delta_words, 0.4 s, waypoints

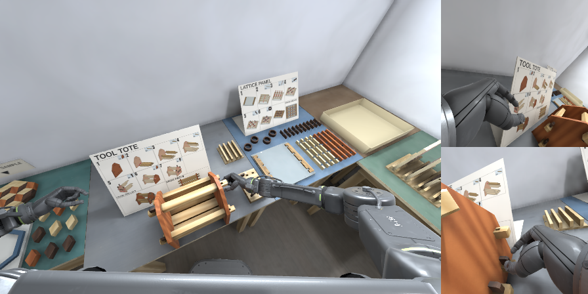R 11 672 316, -81 53 -26, -28 3 96, 8, tips 13 24 104, 13 54 105, 5 36 62, -8 34 56, -18 33 50. L -477 538 212, 94 32 6, 9 -9 -99, 8, tips 12 -25 105, 13 -53 105, 5 -36 62, -8 -33 56, -18 -33 50. Base. Camera 737, 0 78 63, 100 0 0

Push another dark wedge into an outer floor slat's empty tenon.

R left 16 down 11 near 6 tipaway 0 close 1t500500500i500501500r500500500l500500501 L right 0 close 1t500500499i500500500m500500500r500500499l500500500 B500500500
